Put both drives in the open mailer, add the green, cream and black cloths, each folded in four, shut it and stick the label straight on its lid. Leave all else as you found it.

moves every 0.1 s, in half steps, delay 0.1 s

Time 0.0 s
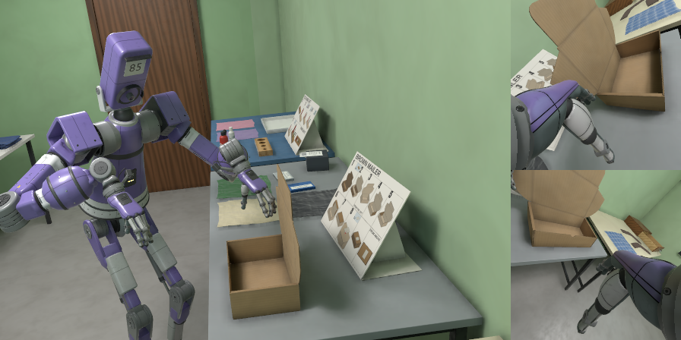C519 R398651560500600500573500431096t515488623i521606624m504606625r487607622e309622556 L487660608500600500428500569096t515512623i521394624m504394625r487393622e462648690

hold
B499501503
B497505511
B494510522
B491515534
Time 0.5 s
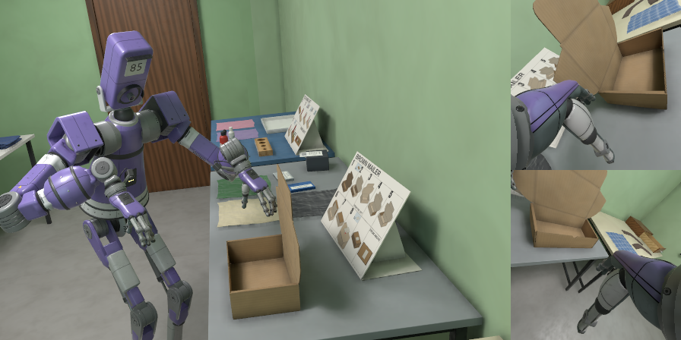C519 R400651561500600500574500433096t515488623i521606624m504606625r487607622e311622556 L488660611500600500426500568096t515512623i521394624m504394625r487393622e462648692

B488519545
B485523555
B482527563
B479530571
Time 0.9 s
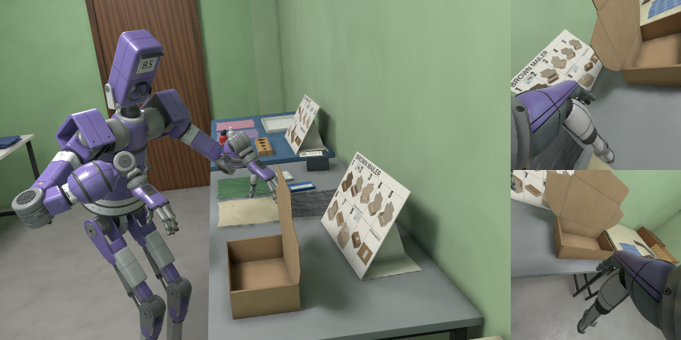C519 R419651580500600500584500445096t515488623i521606624m504606625r487607622e332622561 L497660643500600500416500555096t515512623i521394624m504394625r487393622e458648721

B478532576
B477533580
B477534582
B476535585
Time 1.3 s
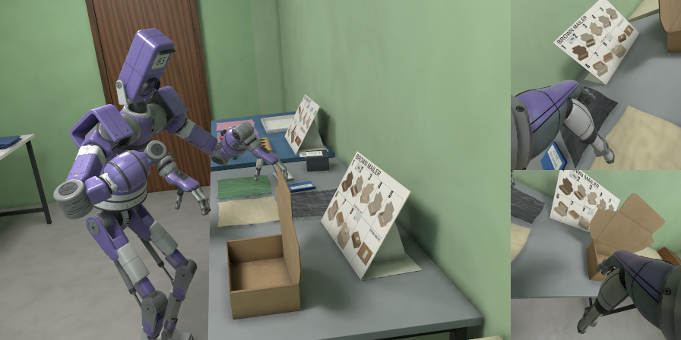C519 R439651612500600500594500465096t515488623i521606624m504606625r487607622e359622574 L501660691500600500406500535096t515512623i521394624m504394625r487393622e446648758

B476535583
B476534581
B478532575
B480529569
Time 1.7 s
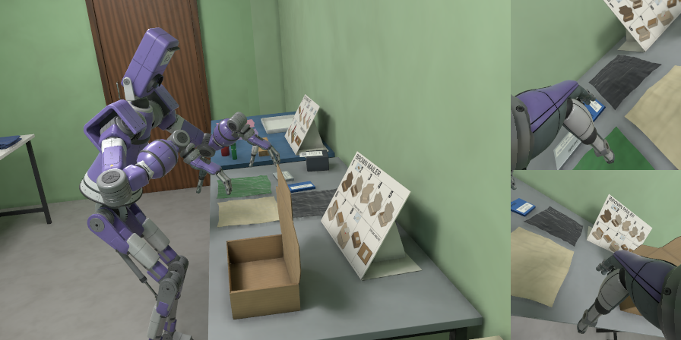C519 R450651645500600500599500485096t515488623i521606624m504606625r487607622e377622588 L496660735500600500401500515096t515512623i521394624m504394625r487393622e430648784

B483526563
B485523555
B488519546
B491514533
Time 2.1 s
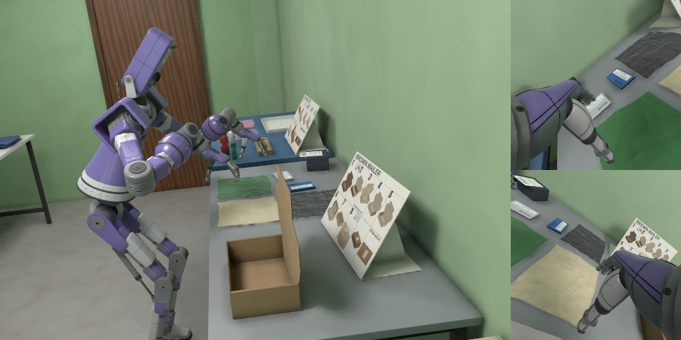C519 R455651673500600500600500502096t515488623i521606624m504606625r487607622e394622606 L484660769500600500400500498096t515512623i521394624m504394625r487393622e410648808

B494509523
B497504510
B505502502
B519501499
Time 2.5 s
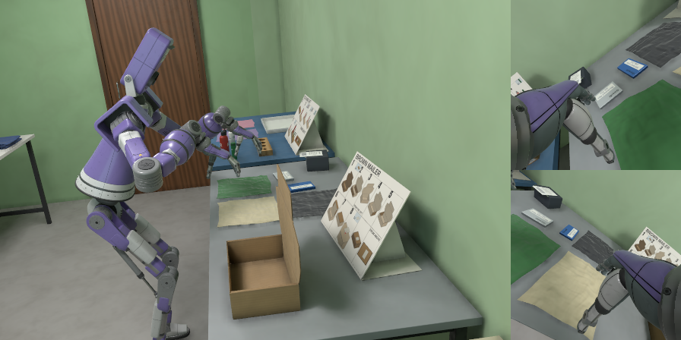C519 R455651682500600500600500508096t515488623i521606624m504606625r487607622e399622613 L479660780500600500400500492096t515512623i521394624m504394625r487393622e400648816

B535502499
B549503500
B558504500
B561504500
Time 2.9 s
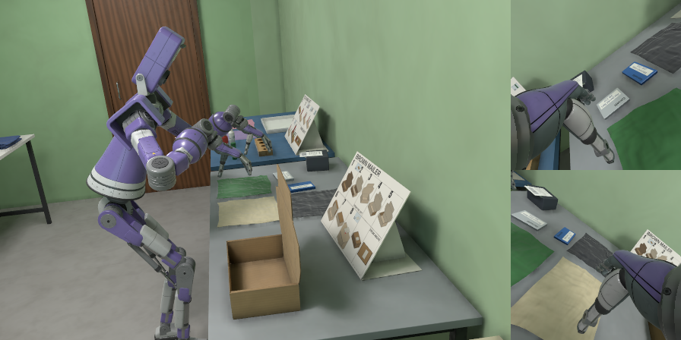C519 R470651683500600500600500508096t515488623i521606624m504606625r487607622e411622615 L494660781500600500400500492096t515512623i521394624m504394625r487393622e413648818

B559503500
B554503500
B541502500
B527502500
